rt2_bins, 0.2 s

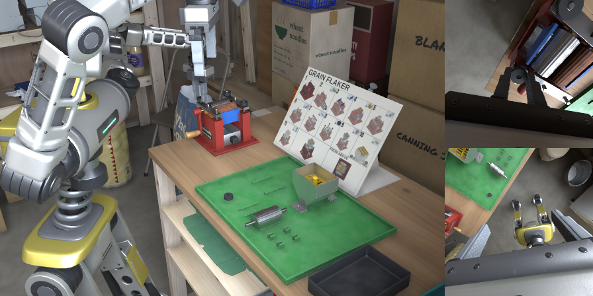R 339 39 506, 0 0 -100, 0 -100 0, 110. L 163 654 165, 0 0 -100, 86 -51 0, 26. Base. Camera 564 -904 817, -18 86 -48, 98 18 -5

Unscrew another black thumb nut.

0 128 128 128 128 128 128 0 128 128 128 128 128 218 255 128 128 128
